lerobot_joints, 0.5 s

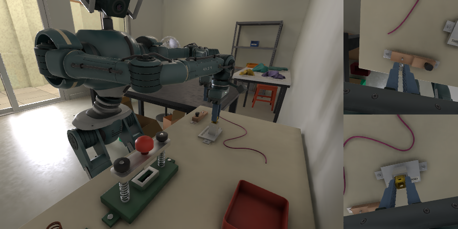R joints 86 -12 -84 59 83 -94 69, 468 127 85, 0 0 -100, 3 -100 0, 21. L joints 97 76 -95 125 92 -90 50, 355 307 96, 1 0 -100, 1 -100 0, 10. Torso joints 378. Base. Camera 647 -491 356, -49 78 -40, 84 54 3
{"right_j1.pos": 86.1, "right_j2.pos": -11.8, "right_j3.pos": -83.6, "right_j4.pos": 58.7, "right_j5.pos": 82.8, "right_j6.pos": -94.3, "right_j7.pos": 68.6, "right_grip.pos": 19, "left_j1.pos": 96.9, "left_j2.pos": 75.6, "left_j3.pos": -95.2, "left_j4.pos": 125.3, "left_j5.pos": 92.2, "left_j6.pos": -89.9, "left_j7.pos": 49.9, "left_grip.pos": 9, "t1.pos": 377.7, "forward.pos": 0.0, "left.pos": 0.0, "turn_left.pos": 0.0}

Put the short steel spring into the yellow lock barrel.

{"right_j1.pos": 86.2, "right_j2.pos": -11.9, "right_j3.pos": -83.3, "right_j4.pos": 58.9, "right_j5.pos": 82.8, "right_j6.pos": -94.7, "right_j7.pos": 68.6, "right_grip.pos": 29, "left_j1.pos": 97.0, "left_j2.pos": 75.6, "left_j3.pos": -95.1, "left_j4.pos": 125.3, "left_j5.pos": 92.3, "left_j6.pos": -90.0, "left_j7.pos": 49.9, "left_grip.pos": 8, "t1.pos": 377.4, "forward.pos": 0.0, "left.pos": 0.0, "turn_left.pos": 0.0}
